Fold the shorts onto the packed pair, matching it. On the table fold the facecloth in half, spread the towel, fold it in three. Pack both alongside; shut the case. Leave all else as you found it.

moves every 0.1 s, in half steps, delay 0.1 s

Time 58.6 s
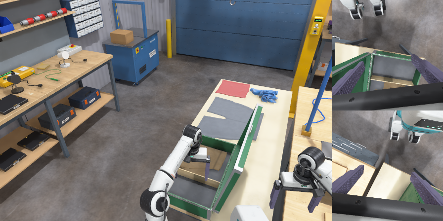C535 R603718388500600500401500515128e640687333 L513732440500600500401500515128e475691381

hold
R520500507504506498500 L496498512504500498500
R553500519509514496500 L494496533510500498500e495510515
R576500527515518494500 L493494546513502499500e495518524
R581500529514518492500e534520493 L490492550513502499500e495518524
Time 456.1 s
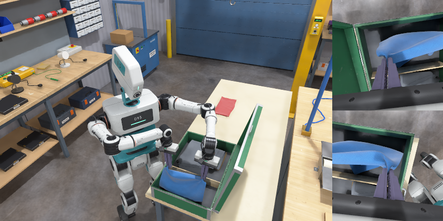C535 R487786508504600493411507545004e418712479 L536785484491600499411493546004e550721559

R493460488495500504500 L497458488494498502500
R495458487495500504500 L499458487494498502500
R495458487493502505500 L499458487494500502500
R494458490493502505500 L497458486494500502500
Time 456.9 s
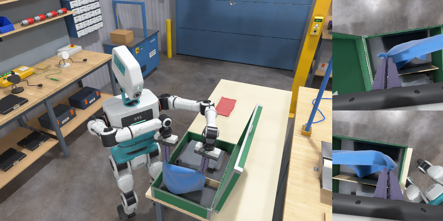C535 R485768503501599485411507545004e416702482 L533767478487599491412492546004e549715558

hold
hold
hold
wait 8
R497478497498502501500 L501480497498500501500
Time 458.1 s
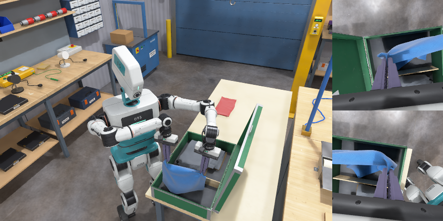C535 R485768503500599485411507545004e416701482 L533767478487599491411493546004e549714558

R496456495495502504500 L498456496496500502500
R496446495493502505500 L498446494494500502500
R496446495493502503500 L497446493494500502500
R495444493494502502500 L499448492494498500500
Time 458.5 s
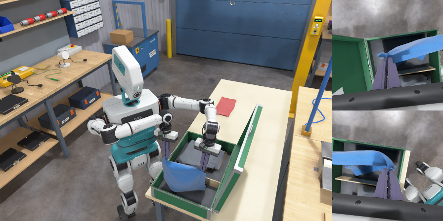C535 R484760502498598482411507545004e417697484 L533759477486598488412492546004e548711558

R495446493495502504500e497458523 L497448493494498500500
R496446495495502504500e497450529 L498446494494500502500
R498444494493500503500e496456528 L498446494494500502500
R497444493493500503500e497458529 L497448493494500502500
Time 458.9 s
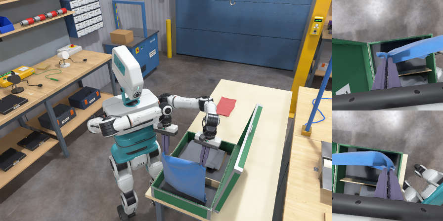C535 R483750501496598479411507546004e416688489 L532749476484598485411493546004e547707558

R495446493495502504500e495456535 L497448493494498502500
R495446493494502502500e494456537 L498446494494498502500
R496446495493500503500e494458537 L498446494493498503500
R488444492491496504500e488460533 L494446500490494502500
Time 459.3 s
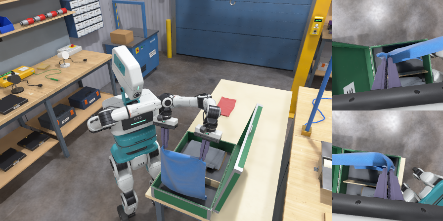C535 R483736499494596474411507546004e415679496 L531736475482596480411493546004e544702557

R480442489488490503500e475456534 L490444508487488501500
R478442488486488503500e471460529 L488444514486484502500
R478442488486486503500e471462529 L486442514486484503500
R479444487486486503500e470462532 L488444514486484503500
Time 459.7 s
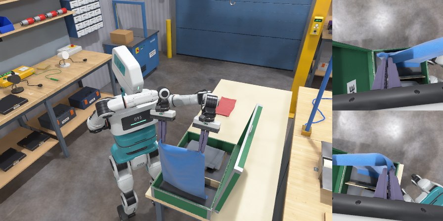C535 R479724497494594466408508539004e411670503 L529724476482594471408495539004e545698561

R478444488486486503500 L488444512488482503500
R478442488486486503500 L486442514488484503500
R478442488486486503500 L488442514486484503500
R478442489486488503500 L488442512486484503500
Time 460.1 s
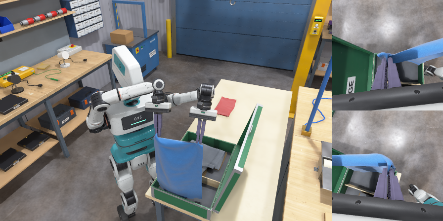C535 R474711495496590456405509528004e405663508 L526711479484590460404496529004e547694567

R478444488486486503500 L488446514488484503500
R479454485488484503500 L485456515490482502500
R478468483490484502500 L481466517490482502500
R478474483492484501500 L481474517492482501500
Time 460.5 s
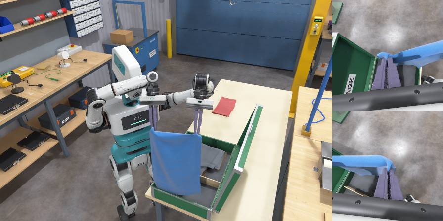C535 R470700492499585447402509517004e399660510 L523700482488586450402496517004e547690572

R480472482491484499500 L482474518492482501500
R480472482492484501500 L479474517492482501500
R480472482492484501500 L479472517492482501500
R480474482492482501500 L482472518492482501500e492478518
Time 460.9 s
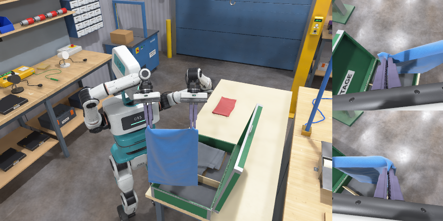C535 R465694488505582442401509504004e391659508 L518694486494582443400496504004e547687576

R480474482492482501500 L482472518492482501500
R479472485492484501500 L480474519494480500500
R481474484492484501500 L480476519494480500500
R480484482494482500500 L475486519494480500500
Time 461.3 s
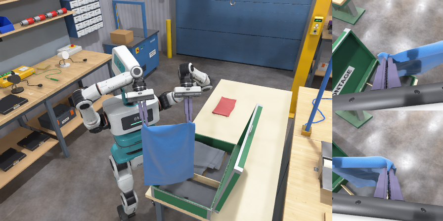C535 R461688484513578439401509490004e383659506 L514688490502578438401495490004e546683580

R479494481496480500500 L473494518496478500500
R481500480496478500500 L470498517497478499500
R482500482498478501500 L468500517497478499500
R482500482498478501500 L469502519498478501500
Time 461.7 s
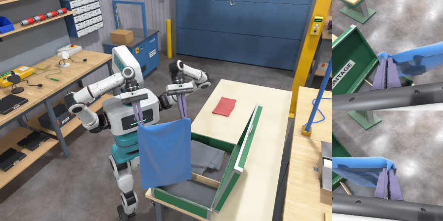C535 R456686480522575438403508475004e374662502 L508686494512576436403494475004e543679581

R482500482497478499500 L470502521498478501500
R480500482497478499500 L467500520498478501500
R481500484498480501500 L469500519497478499500
R489500489498488501500 L481500512500486500500
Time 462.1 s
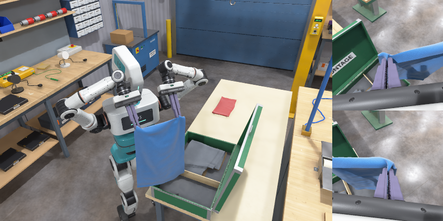C535 R452686477532574441409507459004e365667497 L501686498522574437409493460004e538673581

hold
hold
hold
hold
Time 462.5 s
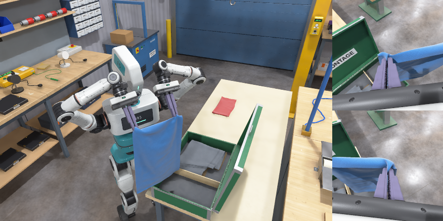C535 R451686475535574443411507454004e362668495 L499686500526574438411493454004e535671580

hold
hold
hold
hold
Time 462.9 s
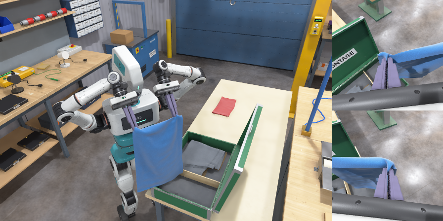C535 R451686475535574443411507455004e362668495 L499686500526574438411493454004e535671580

hold
hold
hold
hold
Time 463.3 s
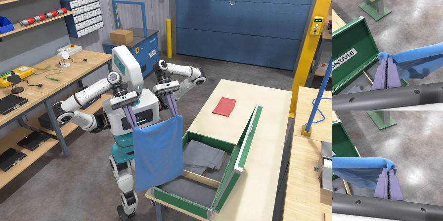C535 R451686475535574443411507455004e362668495 L499686500526574438411493454004e535671580

hold
hold
hold
hold
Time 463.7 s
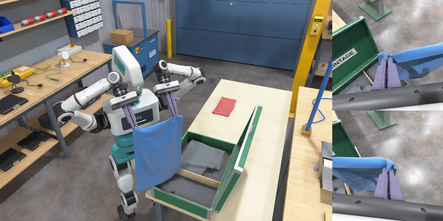C535 R451686475535574443411507455004e362668495 L499686500526574438411493454004e535671580

hold
hold
hold
hold
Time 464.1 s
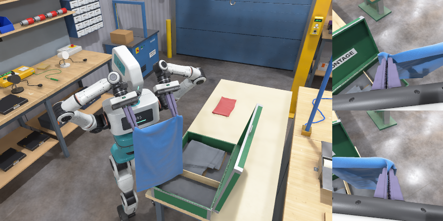C535 R451686475535574443411507455004e362668495 L499686500526574438411493454004e535671580

hold
hold
hold
hold
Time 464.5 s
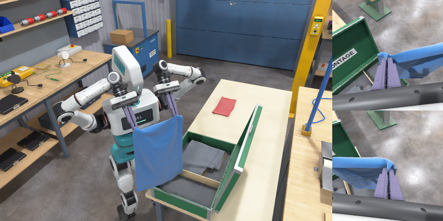C535 R451686475535574443411507455004e362668495 L499686500526574438411493454004e535671580

hold
hold
hold
hold
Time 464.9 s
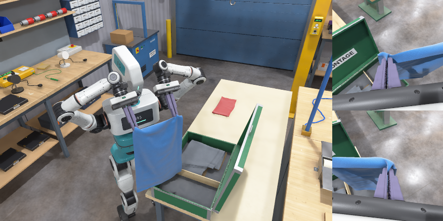C535 R451686475535574443411507455004e362668495 L499686500526574438411493454004e535671580

hold
hold
hold
hold
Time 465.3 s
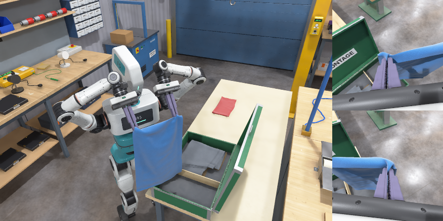C535 R451686475535574443411507455004e362668495 L499686500526574438411493454004e535671580

hold
hold
hold
hold
hold
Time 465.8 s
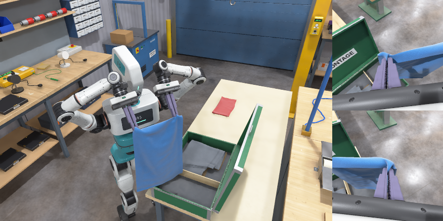C535 R451686475535574443411507455004e362668495 L499686500526574438411493454004e535671580

hold
hold
hold
hold
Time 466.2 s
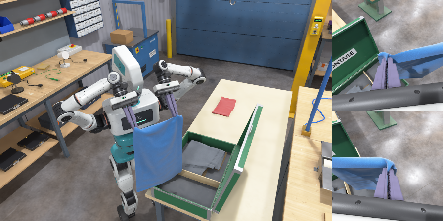C535 R451686475535574443411507455004e362668495 L499686500526574438411493454004e535671580

hold
hold
B499500498
B496500491
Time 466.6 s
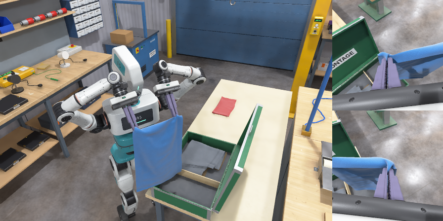C535 R451686475535574443411507455004e362668495 L499686500526574438411493454004e535671580

B492500481
R496498502 B487500471
B483501461
R496498502 L498498501 B480501453
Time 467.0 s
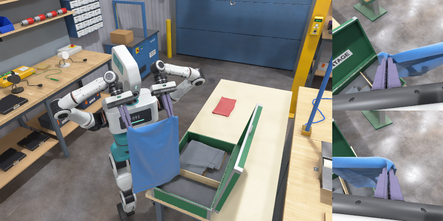C535 R442686477531574441408507461004e356668502 L491686499522574437408493460004e534671577

B477501445
R498500501 L498500501 B474501438
R496500502 B472502432
B469502428
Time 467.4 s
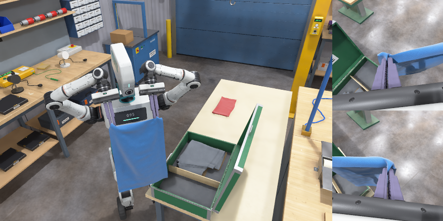C535 R419686486520574436403507477004e339669523 L471686498511574434403493476004e527671568

B468502424
B467503422
B466503420
R500500500 B466502420
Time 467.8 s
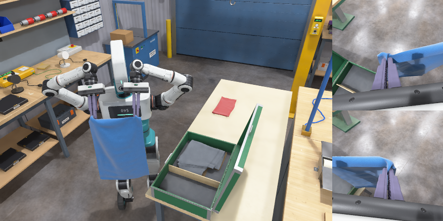C535 R391686504505574433400507500004e323669557 L445686503495574433400493500004e516671559

B467502422
B469502425
B470502429
B472502434
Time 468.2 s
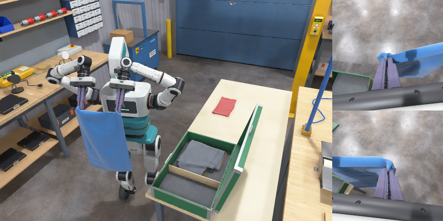C535 R368686528489574434403507523004e314669596 L421686514480574436403493523004e502671552

B474502440
B478501446
R501500497 B481501455
B485501464
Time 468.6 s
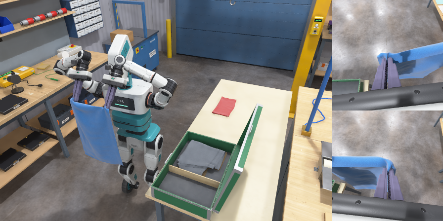C535 R355686549478574436409507540004e315669627 L405686526469574441408493540004e491671548

R501500497 B489500473
B493500483
R501500497 L501500497 B496500493
R501500497 B495500499
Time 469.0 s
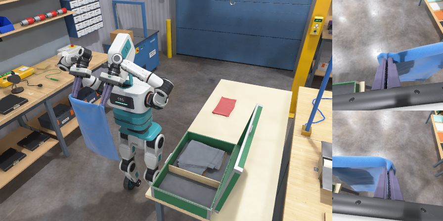C535 R351686557473574438412507547004e317669641 L399686532465574443412493546004e485671547

B489500500
B480500500
L502498506498500501500 B470500500
B462500500
